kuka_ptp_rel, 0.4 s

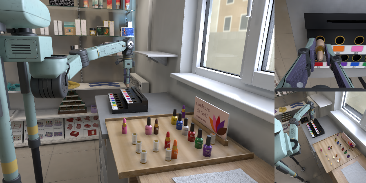R joints -81 100 83 53 -94 -102 27, 610 537 121, 0 0 -100, 0 -100 0, 19. Torso joints 610. Base. Camera 390 -801 402, 21 95 -25, 98 -21 2

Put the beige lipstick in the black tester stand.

PTP_REL {A1 -0.41, A2 -0.77, A3 0.05, A4 0.83, A5 0.44, A6 0.54, A7 -0.31}
GRIP(14.2)
